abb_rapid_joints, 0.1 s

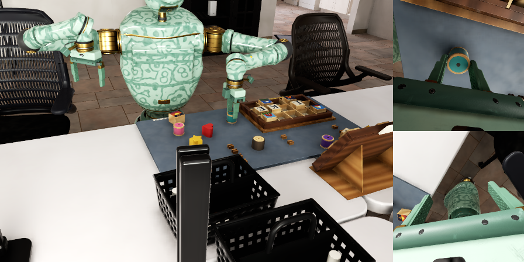R joints 123 74 -77 133 -119 135 -137, 397 -303 195, 1 -1 -100, -51 -86 0, 110. L joints 106 64 -91 129 121 -107 21, 450 265 52, 1 0 -100, 98 21 1, 42. Torso joints 143. Base. Camera 1687 -102 681, -86 15 -49, 16 99 3
T_ROB_R: MoveAbsJ [123.4,73.9,-77.1,133.2,-119.2,134.9,-136.8], vmax, fine, tool0;
T_ROB_R: g_MoveTo 110.0;
T_ROB_L: MoveAbsJ [106.3,64.5,-90.7,128.8,120.7,-107.1,20.8], vmax, fine, tool0;
T_ROB_L: g_MoveTo 42.1;
Set_torso [143.3];
Set_base [0.0,0.0,0.0];

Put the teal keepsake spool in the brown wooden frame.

T_ROB_L: MoveAbsJ [107.4,64.8,-90.5,129.0,122.2,-107.9,21.0], vmax, fine, tool0;
T_ROB_L: g_MoveTo 32.2;
